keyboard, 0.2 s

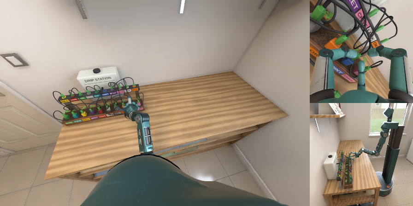R -185 591 505, -24 20 95, 84 -45 30, 28, tips 0 -20 136, 22 13 138, -18 10 136. Base. Camera 710, 0 77 64, 100 0 0

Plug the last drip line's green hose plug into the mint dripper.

> d5 r10 s17 x1 index -2 -2 -1
